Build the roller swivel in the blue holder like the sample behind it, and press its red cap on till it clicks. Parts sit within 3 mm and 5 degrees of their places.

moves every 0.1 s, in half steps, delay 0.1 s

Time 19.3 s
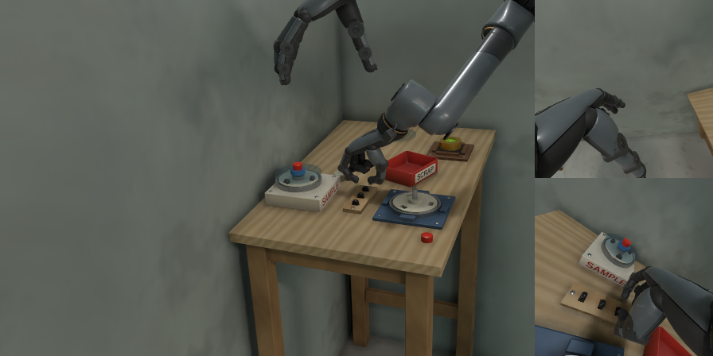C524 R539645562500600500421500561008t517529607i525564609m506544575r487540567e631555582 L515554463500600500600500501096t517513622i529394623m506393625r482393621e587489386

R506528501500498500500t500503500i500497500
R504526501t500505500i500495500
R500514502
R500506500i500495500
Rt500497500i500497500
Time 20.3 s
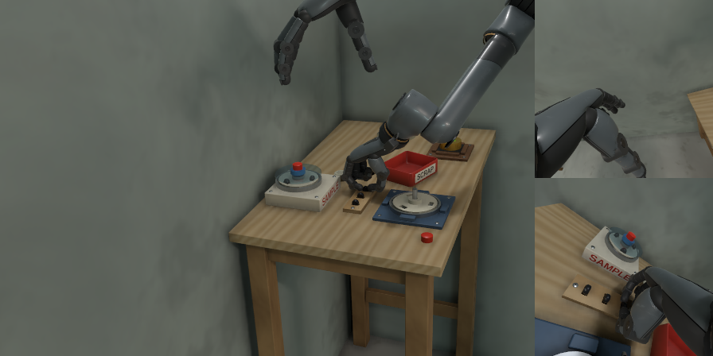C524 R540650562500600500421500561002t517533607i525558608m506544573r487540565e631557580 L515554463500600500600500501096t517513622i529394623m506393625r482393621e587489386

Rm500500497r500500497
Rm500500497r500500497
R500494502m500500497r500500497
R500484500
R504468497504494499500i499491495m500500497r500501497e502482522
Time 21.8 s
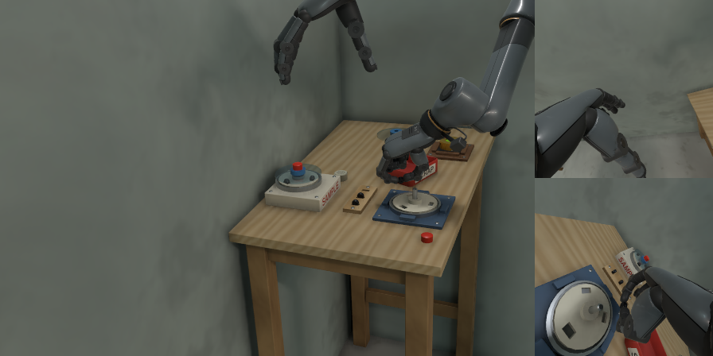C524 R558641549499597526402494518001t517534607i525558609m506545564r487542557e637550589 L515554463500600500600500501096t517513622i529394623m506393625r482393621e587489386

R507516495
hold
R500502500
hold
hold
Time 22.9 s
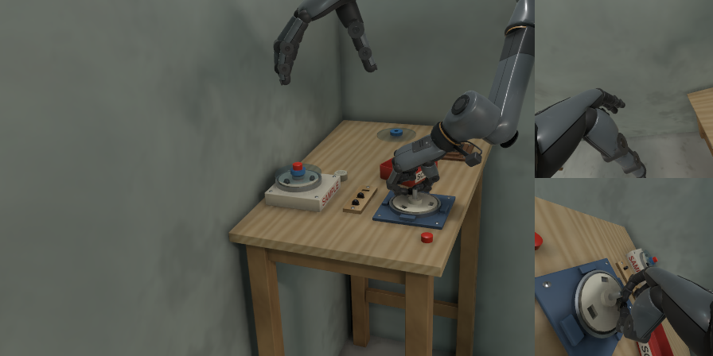C524 R561646547498596529401494513001t517534607i525558609m506545564r487542557e638553587 L515554463500600500600500501096t517513622i529394623m506393625r482393621e587489386

R501502496
R499502496496500499500
R500500498489500498500
R500500502484500499500
R499502504484500499500
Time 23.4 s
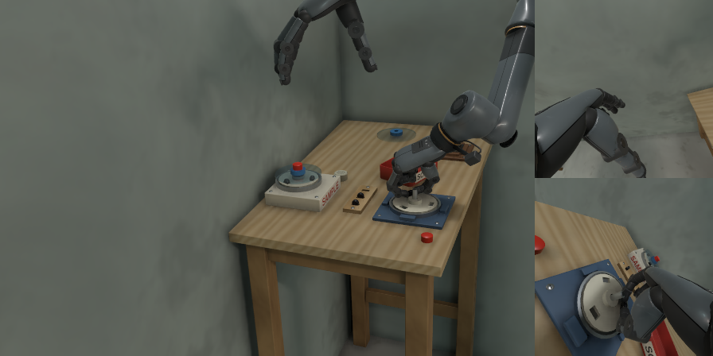C524 R561647546499597524401495513001t516534607i525558609m506545564r487542557e638552587 L515554463500600500600500501096t517513622i529394623m506393625r482393621e587489386

R499500504490500500500
hold
hold
R500500500494500499500t502506497i499493496r500501500
R500500502489500498500t501502499i500498499r500501500
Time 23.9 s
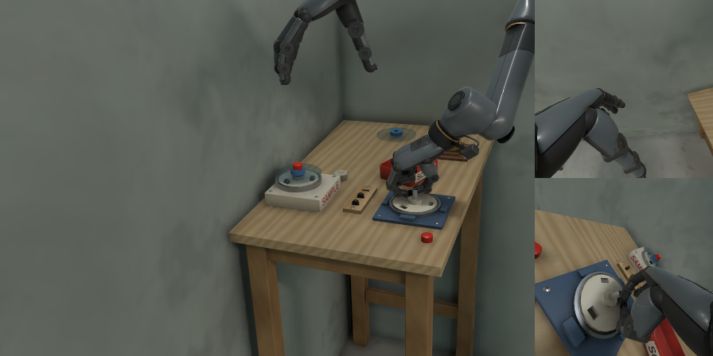C524 R561647547499599517401496513001t516534607i525558609m506545564r487542557e640551589 L515554463500600500600500501096t517513622i529394623m506393625r482393621e587489386

R500500502492500500500t500499500i500501500r500499500
Rt500499500r500499500
Rt500498500i500502500
Rt500497500i500503500
Rt500494500i501506500m500500502r500500502
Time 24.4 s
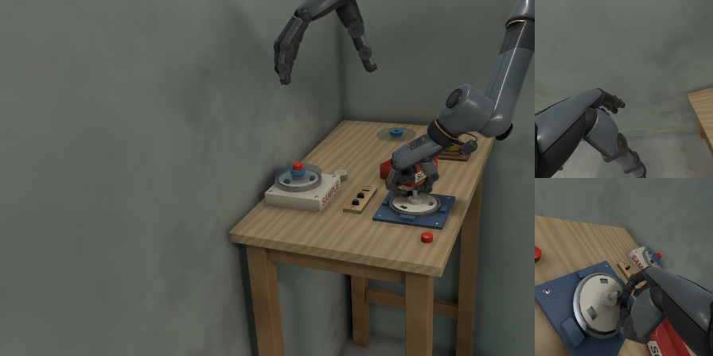C524 R561647547499599512401498514004t517532607i525560609m506545564r487542557e640550590 L515554463500600500600500501096t517513622i529394623m506393625r482393621e587489386

Rt500496500m500499505r500499505
Rm500500506r500498506
R500498500m500500506r500499506
R500490500t501500501m500500506r500500505
R498482500500502500500i500499500m500499505r500500504e494488509
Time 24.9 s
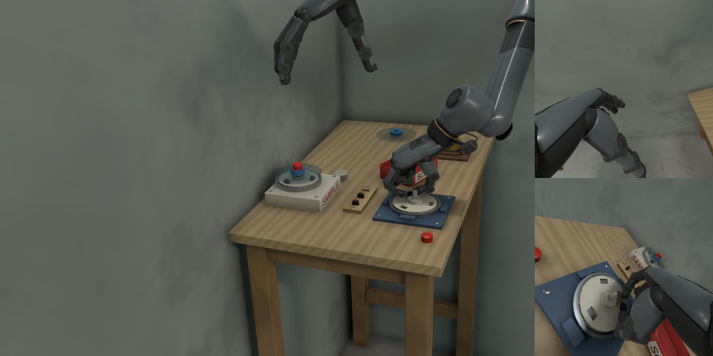C524 R561647547499599512401498514011t517527607i526565609m506544571r487540564e640550590 L515554463500600500600500501096t517513622i529394623m506393625r482393621e587489386

R494470499500506500500t501503500i500497499m500500502r500500501
R480464500498514500500t500501500i500499500m500500501r500500501
R455474499496524501500t500504499i500497499m500500499r500500499
R435486499496532501500t499500500i500501500m500500501r500500501
R429496500496534501500i500501500
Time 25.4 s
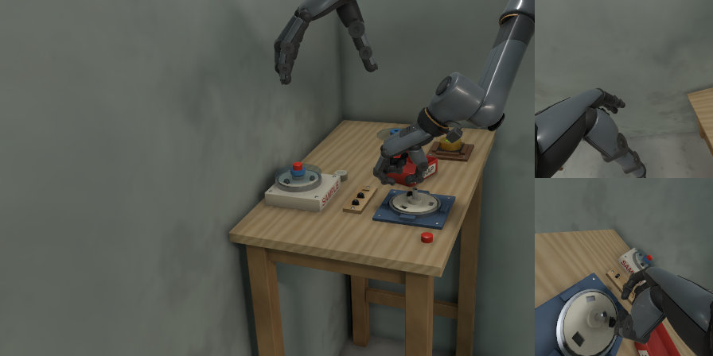C524 R554640547500599510404497527007t517530607i525563608m506544574r487540566e638549590 L515554463500600500600500501096t517513622i529394623m506393625r482393621e587489386

R429500500496534501500t500499500e453526456
R429502500496536501500e448524451
R433506499496532501500e451522448
R449516498496526501500e462520452
R469524500498518502500e474514462
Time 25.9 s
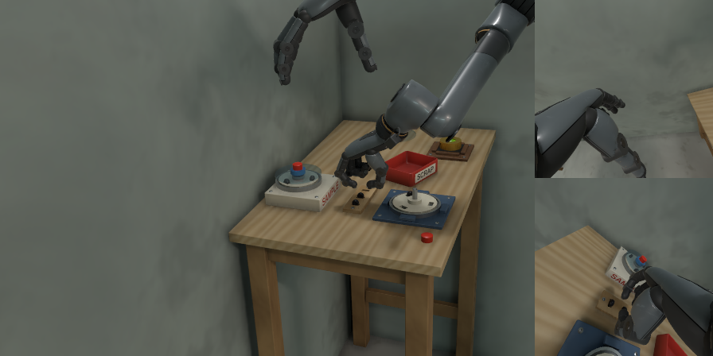C524 R535641546503600505417499556008t517529607i526564609m506544575r487540567e625556577 L515554463500600500600500501096t517513622i529394623m506393625r482393621e587489386

R486522501500508502500
R496514501
hold
hold
hold
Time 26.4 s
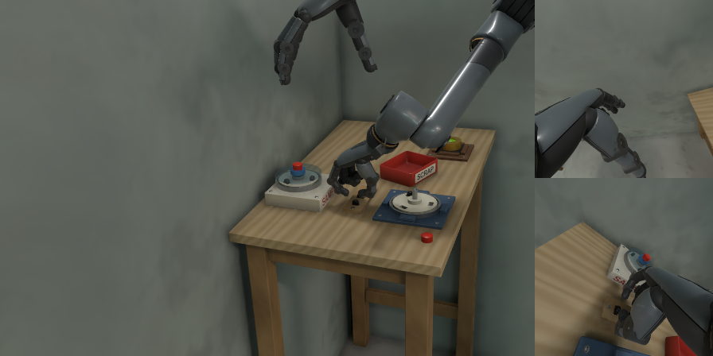C524 R532645546502600505421499561008t517529607i526564609m506544575r487540567e621558571 L515554463500600500600500501096t517513622i529394623m506393625r482393621e587489386

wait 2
R502514500
R502528500t500503500i500498500
R502524500t500505500i499496500
R500514500i500496500
Ri499495500
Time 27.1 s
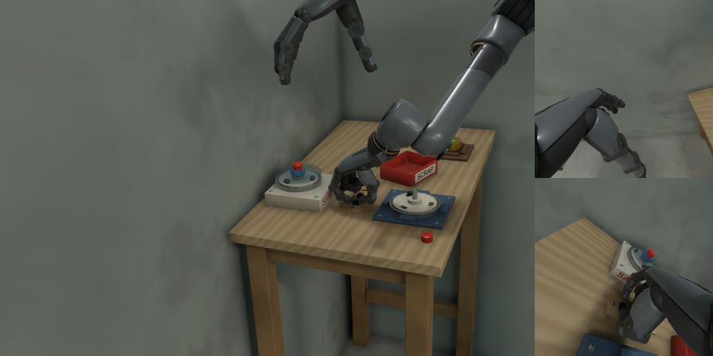C524 R532649546502600505420499561005t517532607i525562609m506544575r487540567e621559569 L515554463500600500600500501096t517513622i529394623m506393625r482393621e587489386

Rt500499500i499495500
R502502500t500498500i500499500
Rt501502498i500498498m500500498r500500498
Rt502507497i500495497m500500497r500500497
Rt502508497i500494497m500500497r500500497
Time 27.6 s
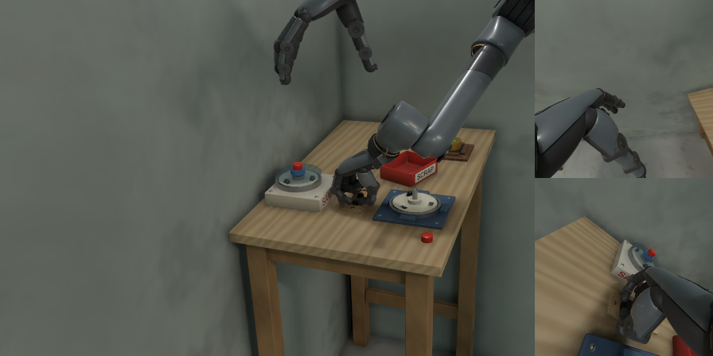C524 R532650546502600505420499561002t517532607i525558608m506544575r487540567e621560569 L515554463500600500600500501096t517513622i529394623m506393625r482393621e587489386

Rt501509497i499492496m500500497r500500497
Rm500500497r500500497
R500500500m500500497r500500497
R500494500m500500497r500500497
R500484500500502500500
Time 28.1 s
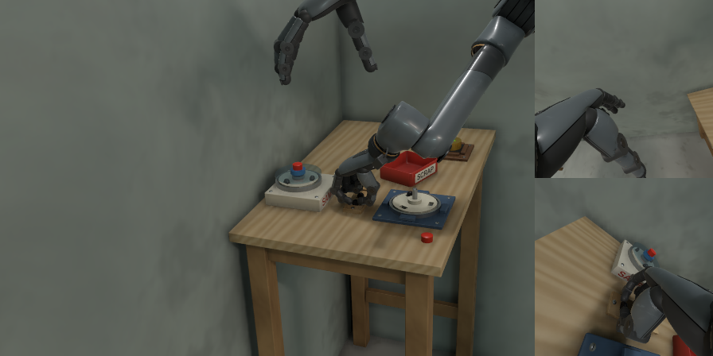C524 R532650546502600505420499561001t517534607i525558609m506544570r487540562e621560569 L515554463500600500600500501096t517513622i529394623m506393625r482393621e587489386

R502468498504508497500m500500497r500501497
R509458494507514495500
R526462485511522492500m500500497r500501498
R542474475512528489500
R547486470514532487500e492514467
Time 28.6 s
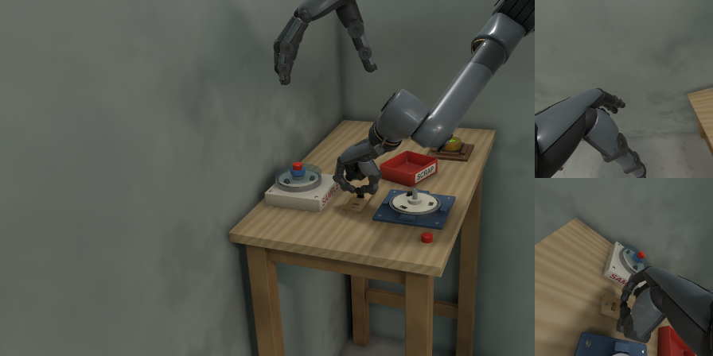C524 R535642545507599509427499569001t517534607i525558609m506544566r487541558e621560569 L515554463500600500600500501096t517513622i529394623m506393625r482393621e587489386

R551496468516534487500m500501499r500501499
R551500468516532487500
R551502470514532487500
R548508472512530487500
R540516476510524490500
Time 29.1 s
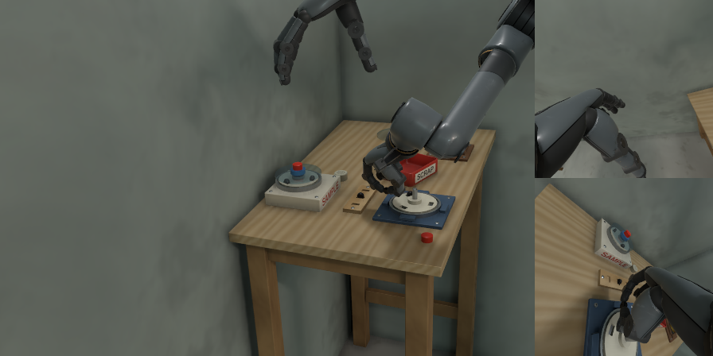C524 R549640537522596517451496587001t517534607i525558609m506545564r486543557e620565558 L515554463500600500600500501096t517513622i529394623m506393625r482393621e587489386

R522518486507514495500
R507516495
R502510500
hold
hold
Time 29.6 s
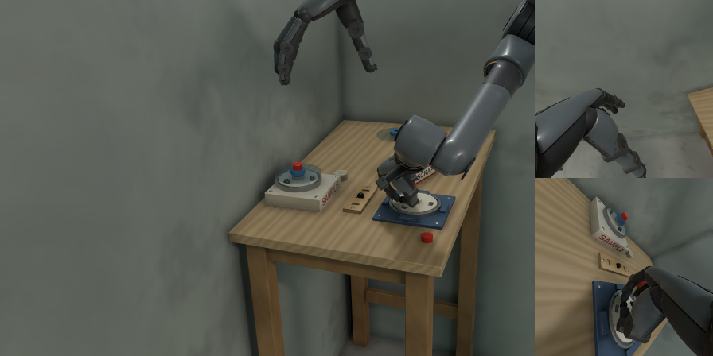C524 R555644534528594519461493592001t517534607i525558609m506545564r486543556e620566551 L515554463500600500600500501096t517513622i529394623m506393625r482393621e587489386

hold
hold
R500506502500498500500
R502512502
R502512502500498500500
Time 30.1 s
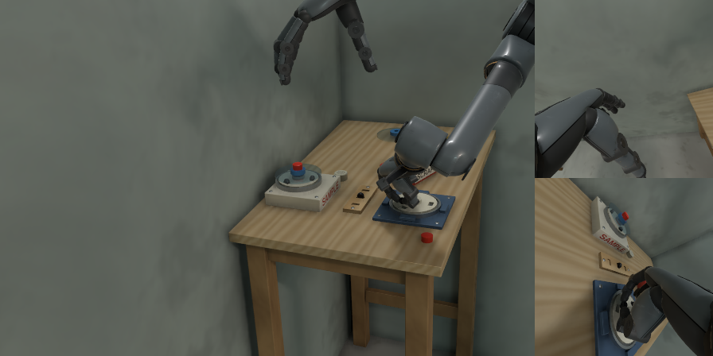C524 R555645534528594519461493592001t517534607i525558609m506545564r486543556e620566551 L515554463500600500600500501096t517513622i529394623m506393625r482393621e587489386

R500508500
R500506498
R498502498
R498500498497500505500
R500500498495500507500
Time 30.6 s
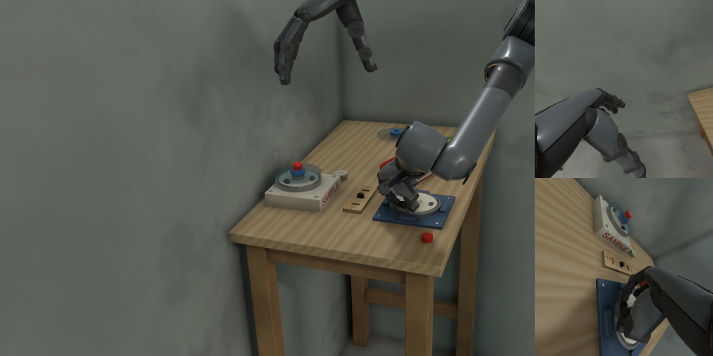C524 R555647534527595519460493591001t517534607i525558609m506545564r486543556e620567550 L515554463500600500600500501096t517513622i529394623m506393625r482393621e587489386

R502500502492500512500
R503502504491500514500
R502502502494500509500
R500500500
hold
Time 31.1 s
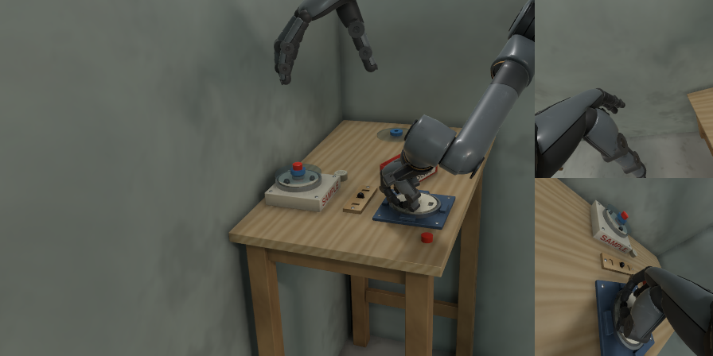C524 R555647534519597513461495592001t517534607i525558609m506545564r486543556e624567554 L515554463500600500600500501096t517513622i529394623m506393625r482393621e587489386

R500500500500500500500
Rt502506498i500493496
R502500502497500505500t501502500i500498499
R502500502494500509500t500499500i500501500
R502500502495500507500t500499500e507498515
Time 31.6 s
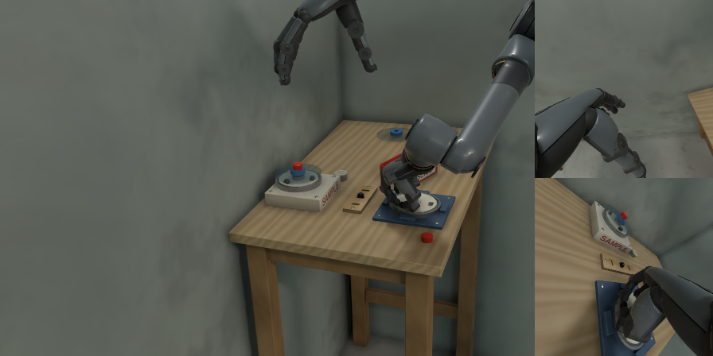C524 R555647534516598512461496592002t517534607i525559609m506545564r486543556e625567555 L515554463500600500600500501096t517513622i529394623m506393625r482393621e587489386

Rt500498500i500502500
Rt500497500i500503500
Rt500495500i501506500m500500502r500499502
Rm500499505r500499505
Rm500498507r500499505
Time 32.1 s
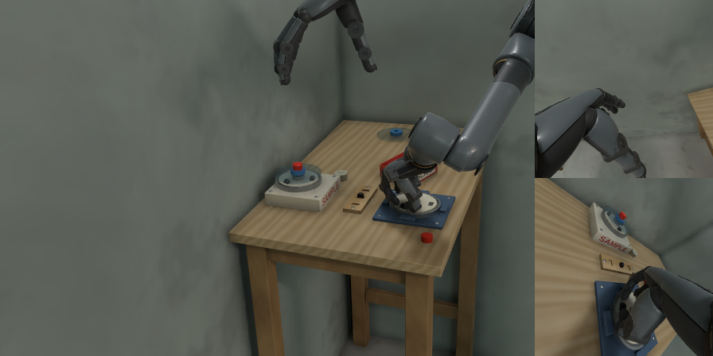C524 R555647534514598510461496592009t517529607i525564609m506545565r487542558e626567557 L515554463500600500600500501096t517513622i529394623m506393625r482393621e587489386

Rm500499507r500499506
Rm500500506r500499505
R500496500r500499504
R500488500
R496476503500496500500t501501500i500499500r500500501
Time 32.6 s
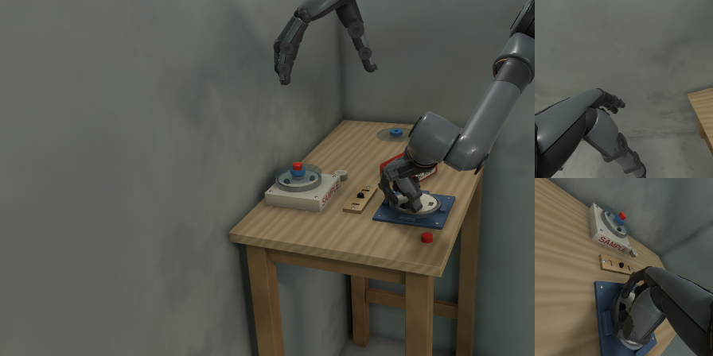C524 R555646534514598510461496592011t517528607i526566609m506544574r487540566e626567557 L515554463500600500600500501096t517513622i529394623m506393625r482393621e587489386

R493464507498490500500t501504499i500496498m500500499r500500499
R482468522496482503500t501501500i500499500m500500501r500500501
R465482539495472505500t501504499i500496499m500500499r500500499
R455492550495468505500t500498501i500501501m500500501r500500501
R453496550494466503500t500501500i500498500m500500499r500500499
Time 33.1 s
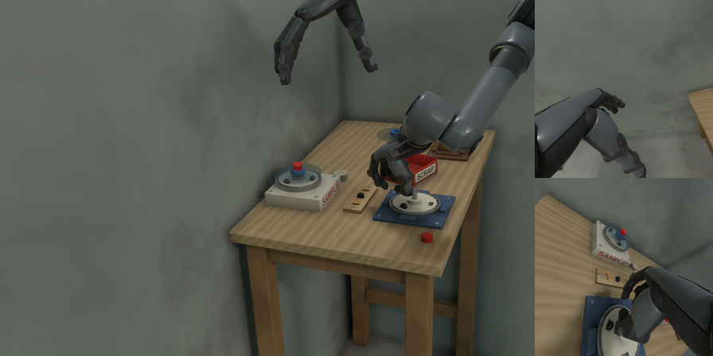C524 R549640540510599510446498584006t518531607i525562608m506544574r487540566e627564565 L515554463500600500600500501096t517513622i529394623m506393625r482393621e587489386

R455500550494466503500t499498501i500501501m500500501r500500501e493468548
R453504550493466505500
R459512543495470505500
R474522532497478505500i500501500
R485524519496486503500
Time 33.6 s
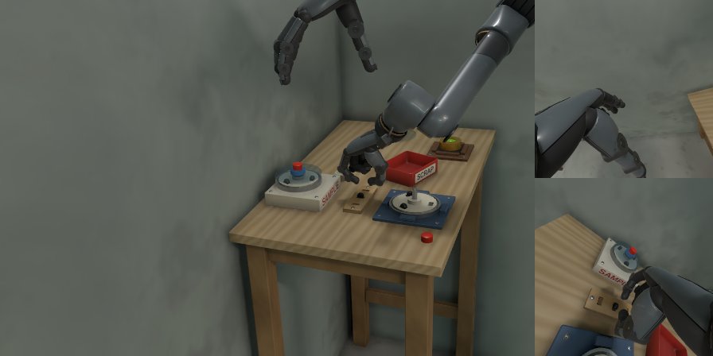C524 R537642552505600507423499564008t517529608i525563609m506544575r487540567e625557576 L515554463500600500600500501096t517513622i529394623m506393625r482393621e587489386

R493518507
R498510500
hold
hold
hold
hold
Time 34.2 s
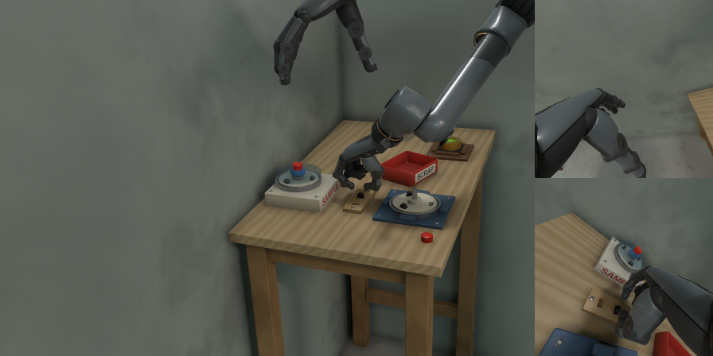C524 R536645554503600506421499561009t517529608i525564609m506544575r487540567e625557576 L515554463500600500600500501096t517513622i529394623m506393625r482393621e587489386

R502514500
R502528500t501503500i500497500
R502526500t500505500i499495500
R500516500
Rt500503500i500495500
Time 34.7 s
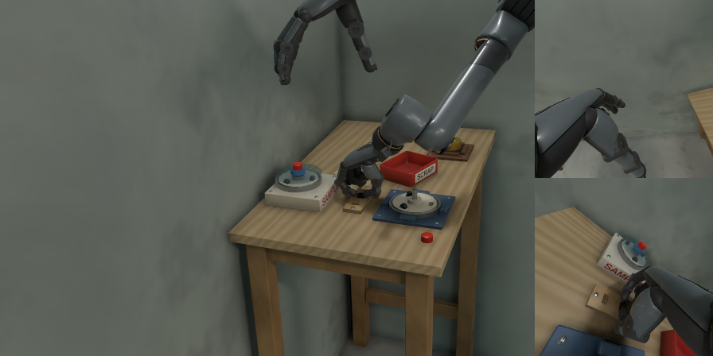C524 R536650554504600506421499561003t517532608i525560609m506544575r487540567e625558574 L515554463500600500600500501096t517513622i529394623m506393625r482393621e587489386

R502502500t500497500i500499500
Rt501501498i500497498m500500499r500500499
Rt501505497i499495496m500500497r500500497
Rt501508497i499493496
Rm500500497r500500497
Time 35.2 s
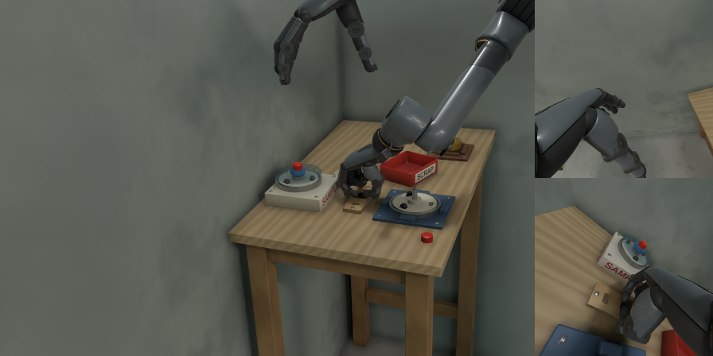C524 R536650554503600506421499561002t517533606i525558608m506544573r487540565e625558574 L515554463500600500600500501096t517513622i529394623m506393625r482393621e587489386

Rt501508498i499492497m500500497r500500497
Rt502508497m500500497r500500497
R500500500m500500497r500500497
R500494500t502508497m500500497r500500497
R500486500
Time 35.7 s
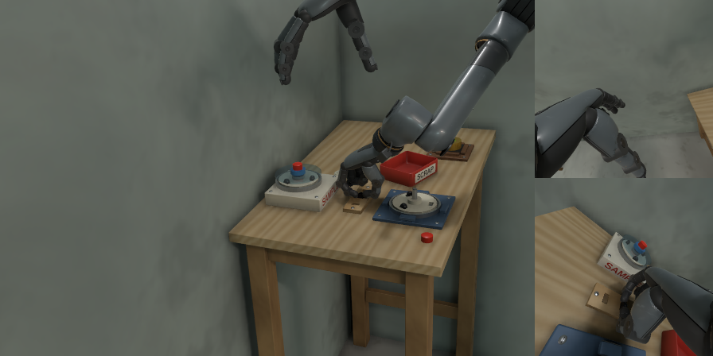C524 R536650554503600506421499561001t517533607i525558609m506544568r487540560e625558574 L515554463500600500600500501096t517513622i529394623m506393625r482393621e587489386

R500472500500508502500m500500497r500501498
R502462500499518504500e502494510
R504458497499526506500
R507458495499532506500i500491495m500501498r500501499
R518468488497534507500
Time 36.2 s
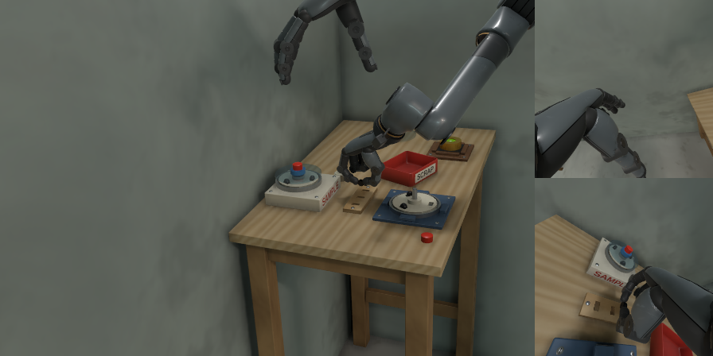C524 R537641554501600505431497572001t517533607i525558609m506544565r487541558e626557576 L515554463500600500600500501096t517513622i529394623m506393625r482393621e587489386

R528478484497536507500
R531490482497536507500
R533496479499534506500
R533500481499534506500
R531500482497536507500e510516478
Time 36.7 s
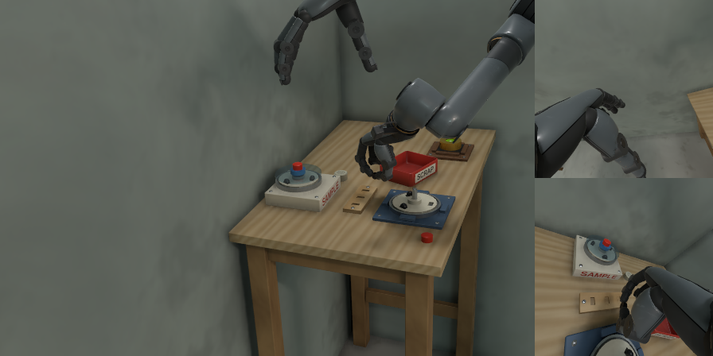C524 R544637549495600503459495591002t517533607i525557609m506545564r487542557e630562571 L515554463500600500600500501096t517513622i529394623m506393625r482393621e587489386

R533502481497536507500
R531500482499534506500
R531500482499534506500
R531500482497536507500
R531500480497536507500
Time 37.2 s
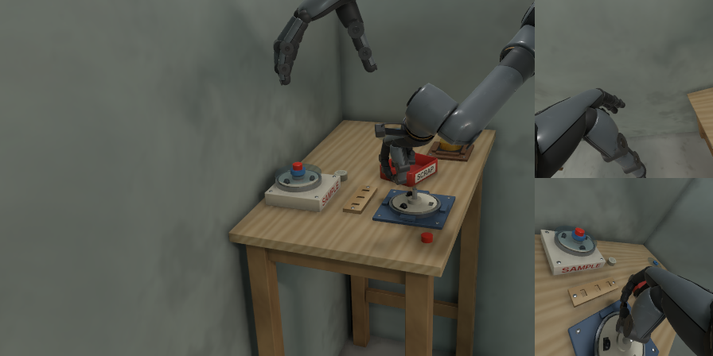C524 R553637544490599503492496600002t517533607i525557609m506545564r487542557e634567564 L515554463500600500600500501096t517513622i529394623m506393625r482393621e587489386

R531500480499534506500
R533502481499534506500
R533502481497536507500
R533500479497536507500
R533500479497536507500e524516457
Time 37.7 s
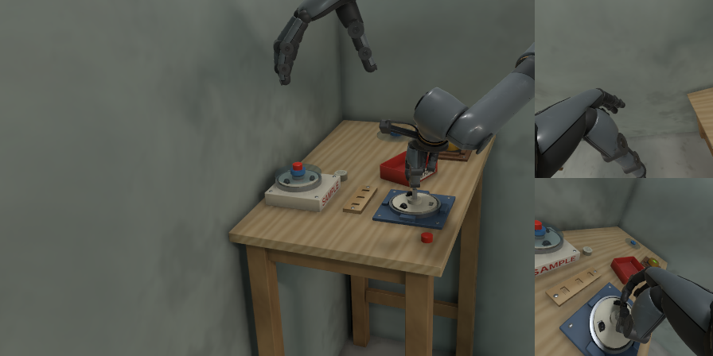C524 R561637539484599505526499596002t517533607i525557609m506545564r487542557e638571555 L515554463500600500600500501096t517513622i529394623m506393625r482393621e587489386

R535508479499534506500e526514454
R533516481499534506500e519510460
R524526487499534506500e508506468
R513534493497530507500
R504530497499516504500
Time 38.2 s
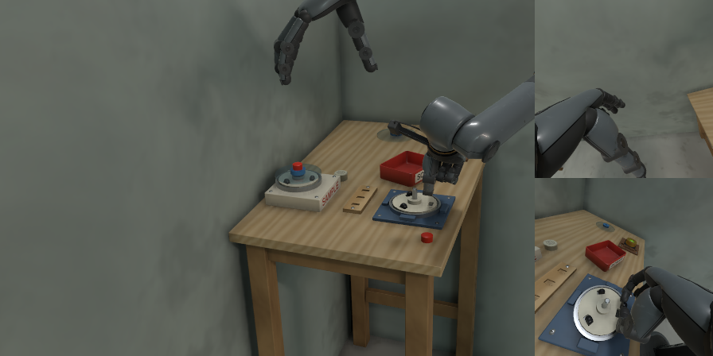C524 R569641535480598509556504583002t517533607i525557609m506545564r487542557e643574545 L515554463500600500600500501096t517513622i529394623m506393625r482393621e587489386

R500518500500504500500
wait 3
R500500500
hold
hold
R500504500
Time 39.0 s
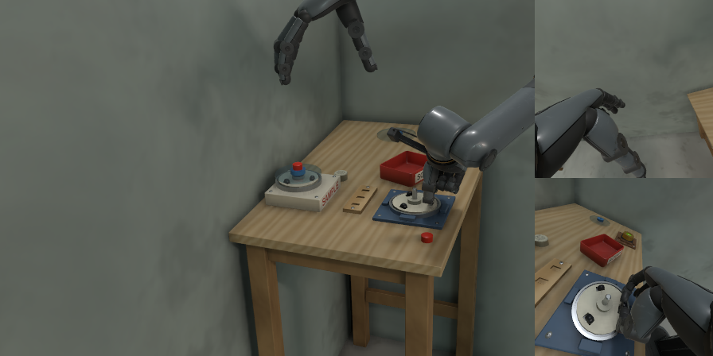C524 R569645535480598509560505580002t517533607i525557609m506545564r487542557e643575542 L515554463500600500600500501096t517513622i529394623m506393625r482393621e587489386

R500510502
R500512500
R500510500
R502506500
R504502499
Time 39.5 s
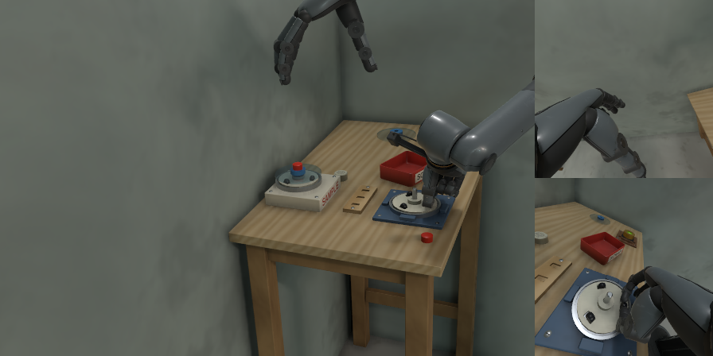C524 R569647535480598509559505580001t517533607i525557609m506545564r487542557e642574542 L515554463500600500600500501096t517513622i529394623m506393625r482393621e587489386

R504502499497498496500
R500500498494500491500
R498500500493500487500
R496500501493500485500
R498500500496500489500
